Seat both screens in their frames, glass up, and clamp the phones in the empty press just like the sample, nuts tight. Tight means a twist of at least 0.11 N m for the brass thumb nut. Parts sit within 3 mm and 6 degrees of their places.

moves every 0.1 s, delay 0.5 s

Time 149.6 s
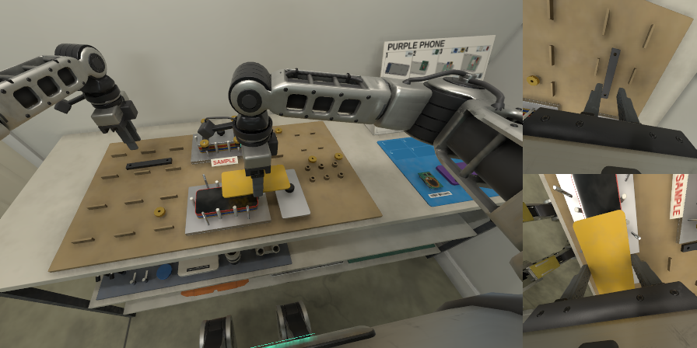C550 R496595322501600500483500599073e570545315 L412599358500600500480500598027e406541286 E490550

R501511500
R501506501
hold
hold
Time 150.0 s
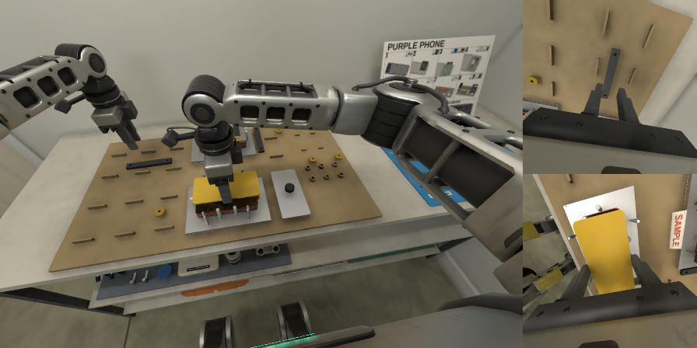C550 R481600320501600500483500599073e553547316 L412599358500600500480500598027e406541286 E490550

R500500500
hold
hold
hold
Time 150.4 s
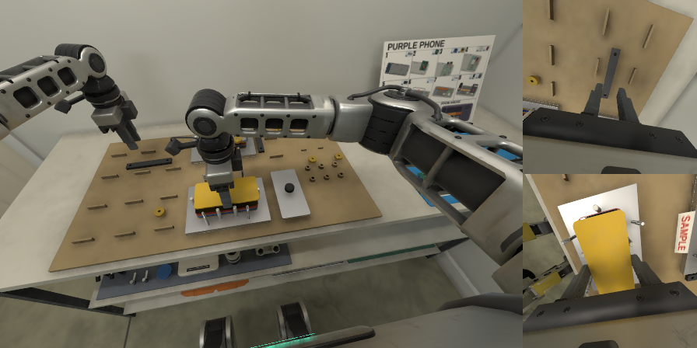C550 R481605320500600500483500599073e553550315 L412599358500600500480500598027e406541286 E490550

hold
R499500499
R497501499
R496502499
R498503500
R499504500
R500505500
R500505499
R500505500
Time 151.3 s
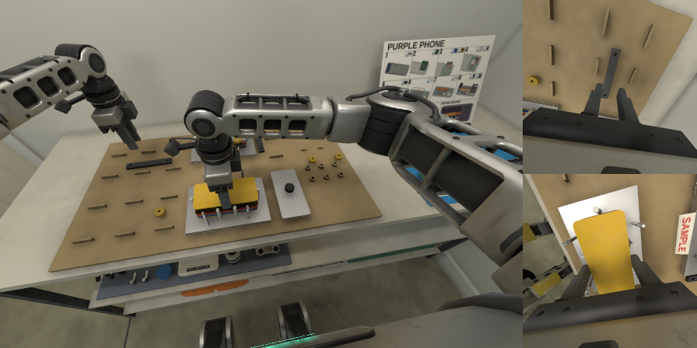C550 R480605320500600500483500599073e552551315 L412599358500600500480500598027e406541286 E490550

R500504500
R500504500
R500504500
R500505500
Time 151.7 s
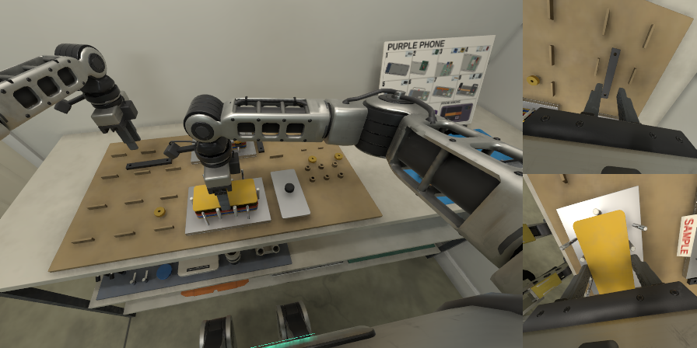C550 R480607320500600500483500599073e552551315 L412599358500600500480500598027e406541286 E490550

R500504500
hold
hold
R500501500500500500514
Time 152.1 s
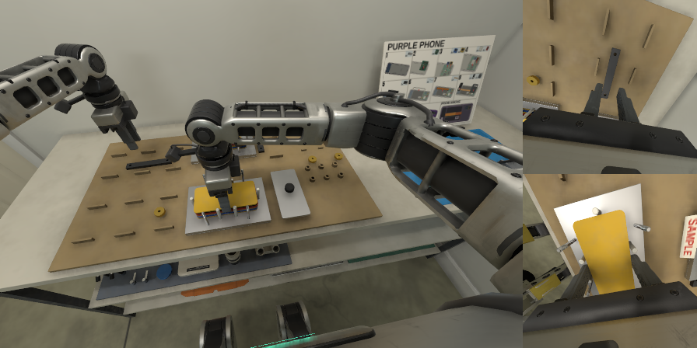C550 R480609320500600500483500599073e552553315 L412599358500600500480500598027e406541286 E490550

R500501500500500500506
hold
hold
hold
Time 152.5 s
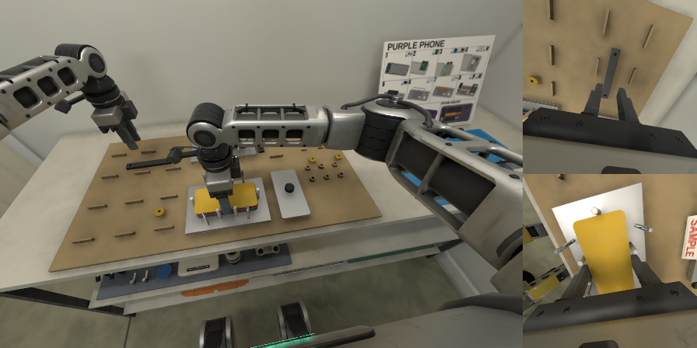C550 R480610320500600500483500599073e552553315 L412599358500600500480500598027e406541286 E490550

hold
R500493500
R500484500
R500472500e501483504
R502464501500502500460
R512468502500512500460
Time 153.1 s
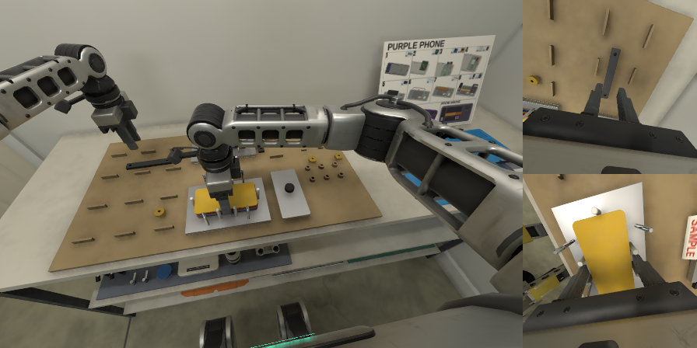C550 R480610320500600500483500599079e552553315 L412599358500600500480500598027e406541286 E490550

R523479504500524500465
R531492506500533500500
R536502507499539500500
R539506507499541500500
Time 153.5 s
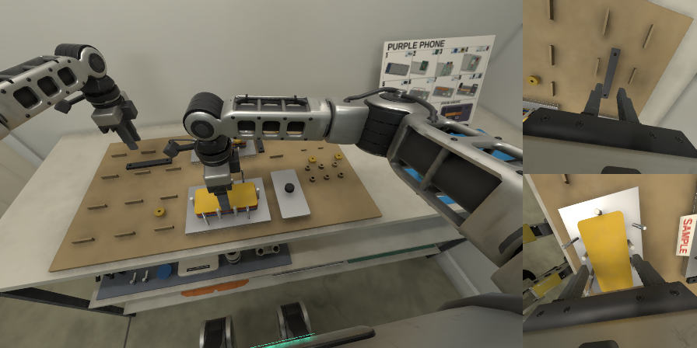C550 R480604320500600500483500599079e552550315 L412599358500600500480500598027e406541286 E490550

R539506507500542499500e536504493
R538507507500542499500e535501492
R538507507500541500500e535503489
R536506507500538500500
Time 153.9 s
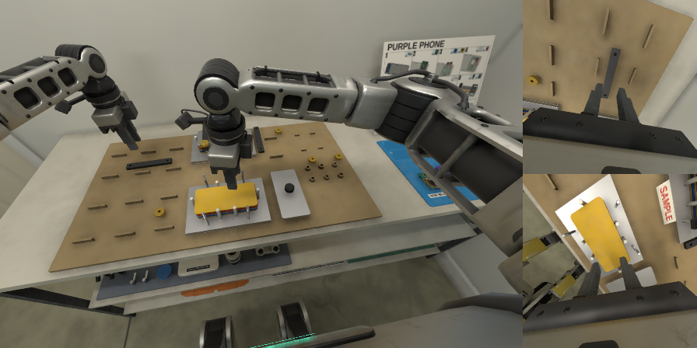C550 R489594322500600501515499599036e560546316 L412599358500600500480500598027e406541286 E490550

R531504506500534500500
R522503504500525500500
R514503503499516500500
R508502502499509500500
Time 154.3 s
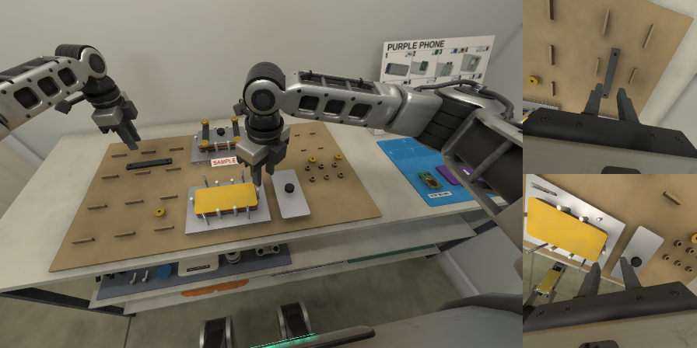C550 R506596325500600500571500570036e577548313 L412599358500600500480500598027e406541286 E490550

R504501501500504500500
R502500500
hold
hold
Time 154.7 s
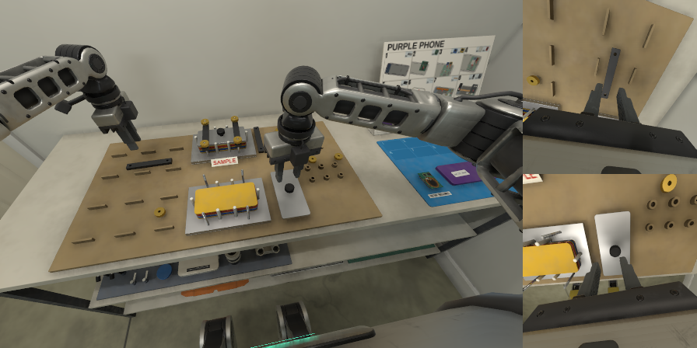C550 R519599327500600500596500527036e589550308 L412599358500600500480500598027e406541286 E490550

hold
hold
R499506501
R499513502500501500500
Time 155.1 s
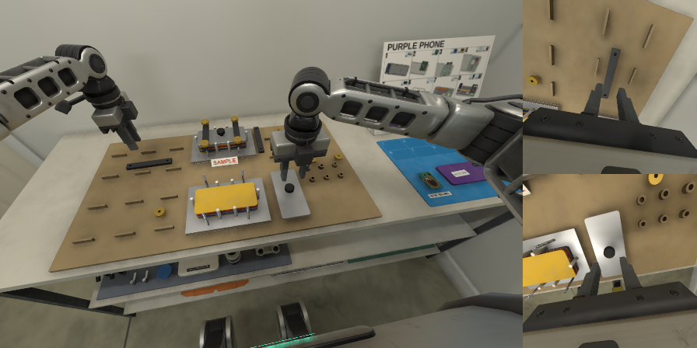C550 R522599328500600500598500518036e591550307 L412599358500600500480500598027e406541286 E490550

R499523502
R500529501
R500526500
R500518500
R500510500
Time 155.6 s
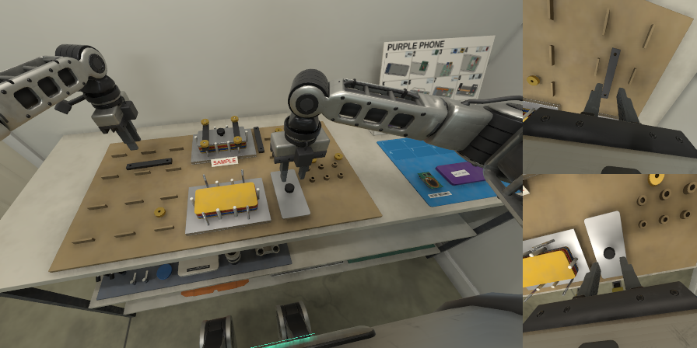C550 R522601328500600500598500518036e591551307 L412599358500600500480500598027e406541286 E490550

R500505500
R500502500
R500501500
R500500500500500500464
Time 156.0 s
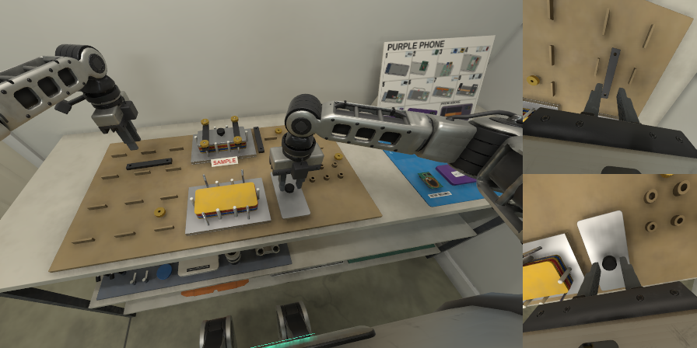C550 R522612329500600500598500517036e590555306 L412599358500600500480500598027e406541286 E490550

hold
hold
hold
hold
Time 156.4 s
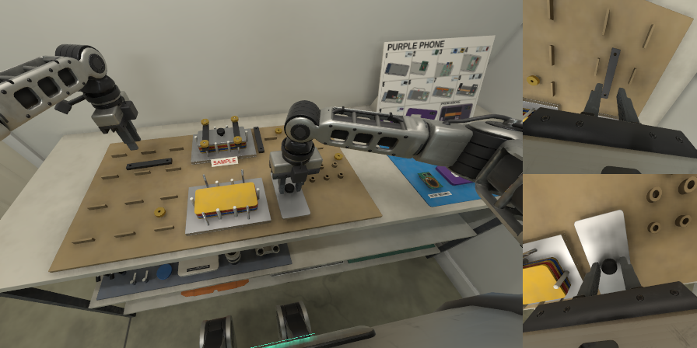C550 R522614328500600500598500517036e590557305 L412599358500600500480500598027e406541286 E490550

hold
R500493500
R500484500
R499470501
R498459500500499500500e499480507
R492461498500492500500
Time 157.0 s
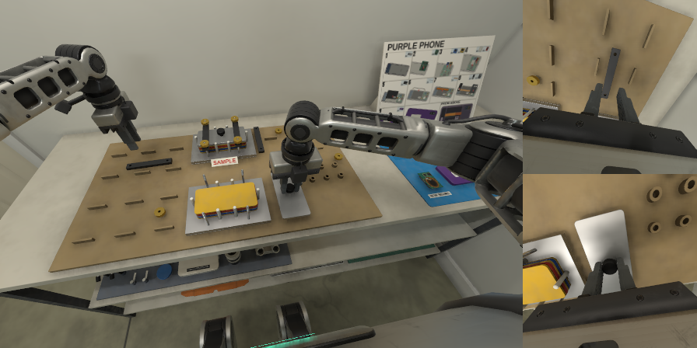C550 R522614328500600500598500517025e590557305 L412599358500600500480500598027e406541286 E490550

R485471496500484499500
R479484496500477500500
R476492496500473500500
R474496495500471500500
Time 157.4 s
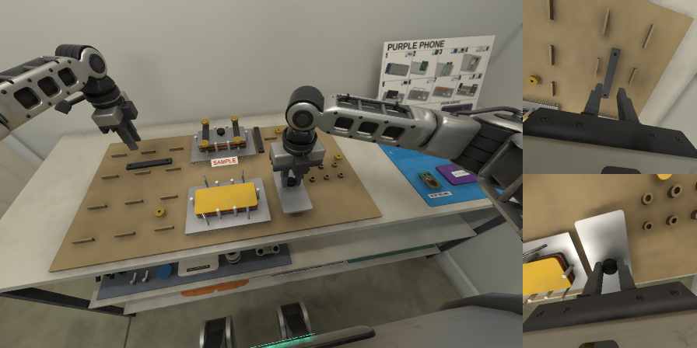C550 R521605329500600500598500518025e590554306 L412599358500600500480500598027e406541286 E490550

R473497494500470500500
R473498494500470500500
R474498495500471500500
R474497495500470501500
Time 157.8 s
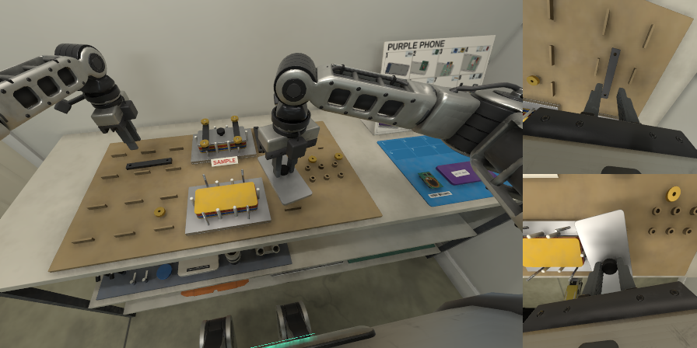C550 R514594327500600500590500544025e585548310 L412599358500600500480500598027e406541286 E490550

R473497494500470501500
R473497494500470500500e475494504
R473498494500470500500e474491504
R475499495500471500500e476495502
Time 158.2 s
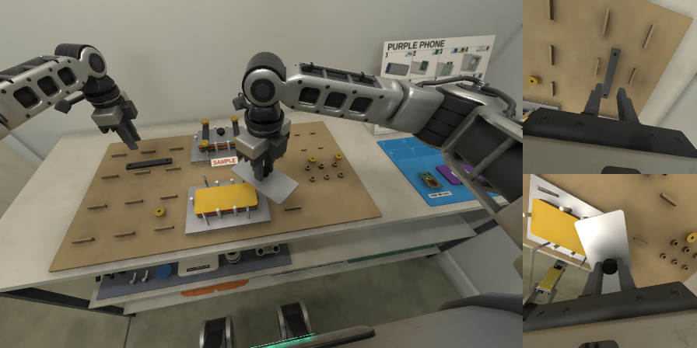C550 R502593325501600500561500579025e574547314 L412599358500600500480500598027e406541286 E490550

R478501496500473500500e478500500
R483508497500481501500e484504499
R489517497500490500500e491506499
R495518499500496500500
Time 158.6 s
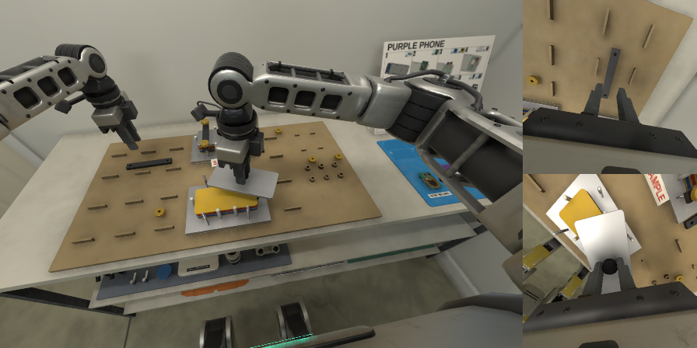C550 R491592322500600500519500598025e563546316 L412599358500600500480500598027e406541286 E490550

R499515500
R500510500
R500505500
R500501500
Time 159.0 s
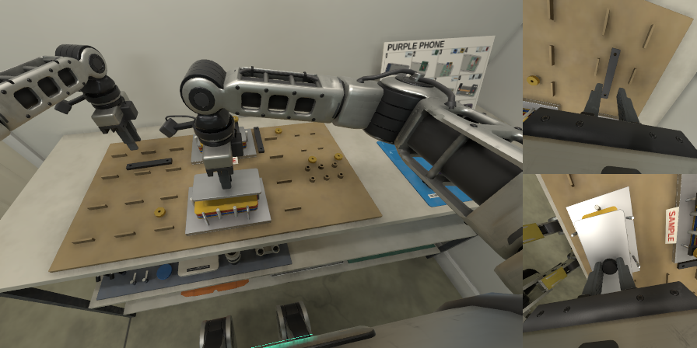C550 R482594321500600499486501599025e554545317 L412599358500600500480500598027e406541286 E490550

hold
hold
hold
hold
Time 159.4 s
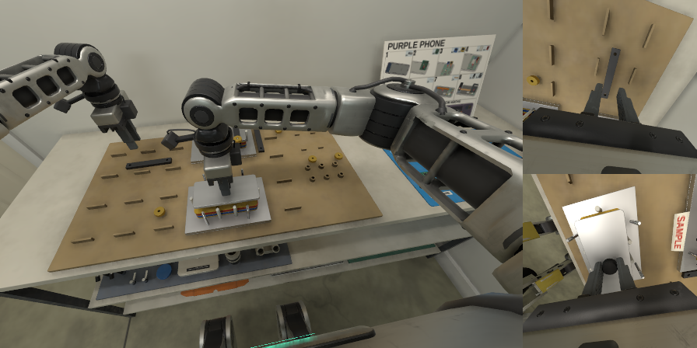C550 R481601320500600499483501598025e553548316 L412598358500600500480500598027e406541286 E490550

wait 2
R499500500
R497500499500499500500
R497502499
R499503499
R500504500
R500504500
R500504500
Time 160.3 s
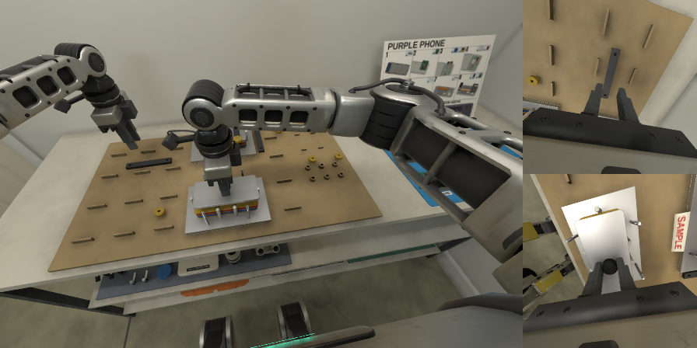C550 R481601320500600499483501598025e553548316 L412598358500600500480500598027e406541286 E490550

R500504500
R500505500
R500505499
R500503499
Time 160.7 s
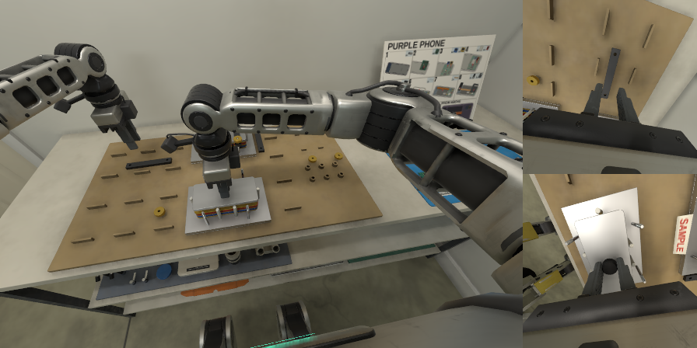C550 R480603320501600499482501598025e552549316 L412598358500600500480500598027e406541286 E490550

hold
hold
R500501500500500500514
R500501500500500500511
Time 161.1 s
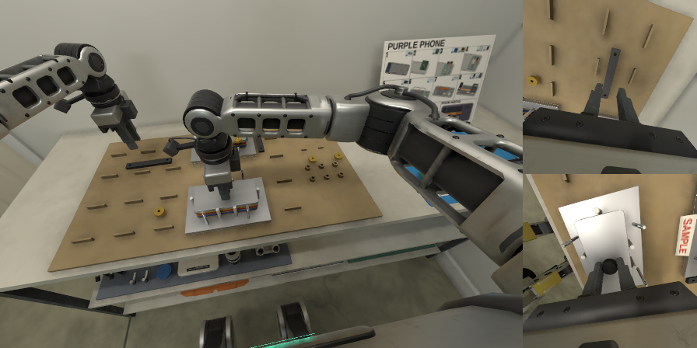C550 R480605320500600499482501598025e552550315 L412598358500600500480500598027e406541286 E490550

hold
hold
hold
hold
R500494500 L500505500
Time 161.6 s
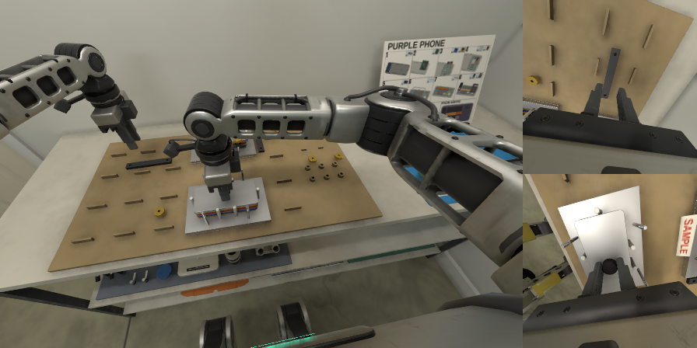C550 R480606320500600500482500598034e552550315 L412598358500600500480500598027e406541286 E490550

R500486500 L501512500
R503474500 L502523501
R509466500 L502531501
R527474499 L502533500e508512504
R544487498 L501531500
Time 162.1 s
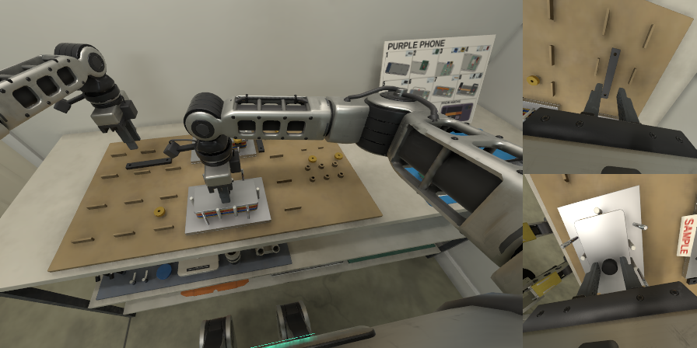C550 R480606320500600500482500598036e552551315 L412598358500600500480500598027e406541286 E490550

R554496498 L501523500
R556500498 L500515500
R557501498 L500509500
R557501498 L500505500
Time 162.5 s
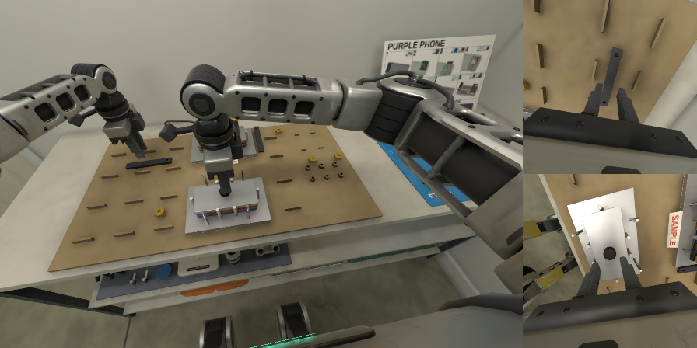C550 R483594320500600500482500598036e554546316 L413610358500600500480500598027e408546286 E490550

R557500498e553494476
R557500497e551493471 L500500500500500500473
R556500497e549493466
R555501498500501499500e546493462
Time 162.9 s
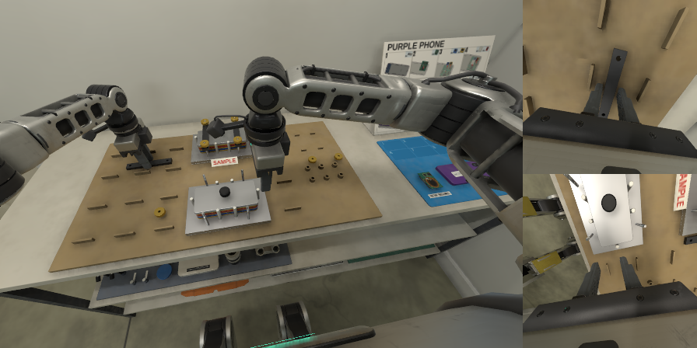C550 R507593319500600500482500598036e575545314 L413619358500600500480500598027e411550287 E490550

R551501498e539492462
R544500499
R531500499
R518500499500500500500
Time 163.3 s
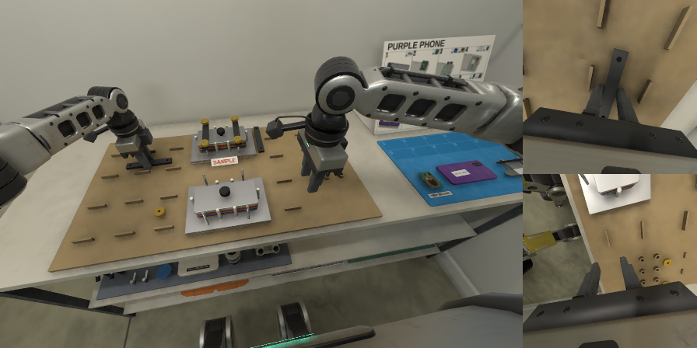C550 R532592318500600500482500598036e599543303 L413620358500600500480500598019e411551287 E490550

R508500500
hold
hold
hold
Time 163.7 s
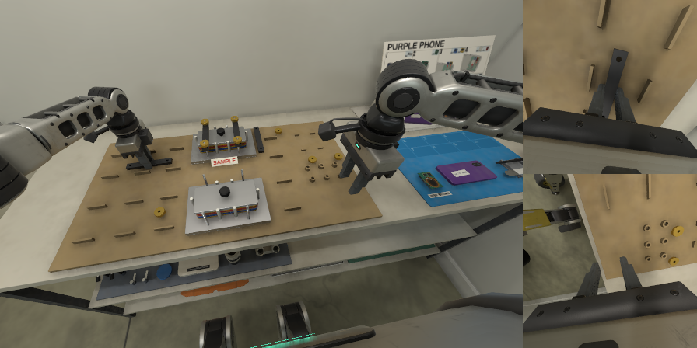C550 R553593317500600500483500599036e616540287 L413620358500600500480500598019e411551287 E490550

L500492500
L500483500
L500469500
L501459499
L507457495499495500500
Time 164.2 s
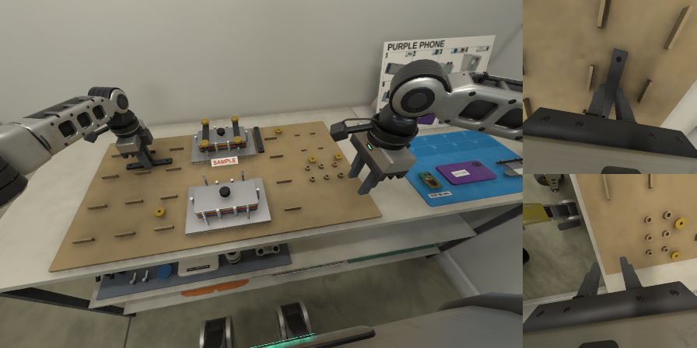C550 R556593317500600500483500598036e620539283 L413620358500600500480500598019e411551287 E490550

L514464489499489500500e486483493
L524479482500480500500e483491489
L533492476500473500500e485499489
L537498473499470500500e488502489
